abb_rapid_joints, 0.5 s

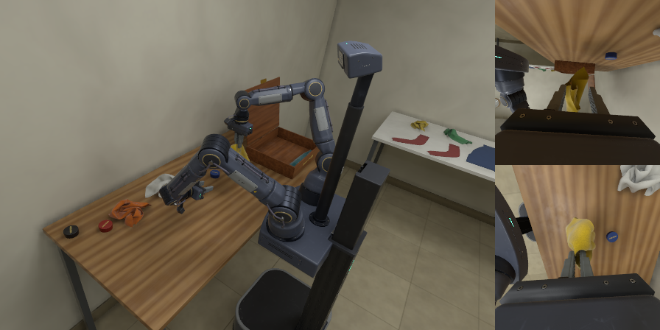R joints -24 33 16 83 -24 79 -44, 443 -3 303, 0 0 -100, 100 0 0, 9. L joints 22 43 -10 94 49 81 -145, 454 202 164, 1 -94 -34, 100 1 0, 44. Torso joints 592. Base. Camera -261 1013 1006, 44 -71 -55, -80 -59 11
T_ROB_R: MoveAbsJ [-24.4,33.2,15.6,82.9,-24.4,79.0,-43.9], vmax, fine, tool0;
T_ROB_R: g_MoveTo 9.0;
T_ROB_L: MoveAbsJ [22.1,42.9,-9.7,93.7,48.6,80.9,-145.2], vmax, fine, tool0;
T_ROB_L: g_MoveTo 43.6;
Set_torso [592.5];
Set_base [0.0,0.0,0.0];

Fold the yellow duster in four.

T_ROB_R: MoveAbsJ [-24.0,33.3,16.4,82.4,-24.7,79.6,-47.3], vmax, fine, tool0;
T_ROB_R: g_MoveTo 4.7;
T_ROB_L: MoveAbsJ [22.5,43.7,-9.0,93.2,49.0,81.9,-145.5], vmax, fine, tool0;
T_ROB_L: g_MoveTo 54.6;
Set_base [0.0,-0.2,0.0];
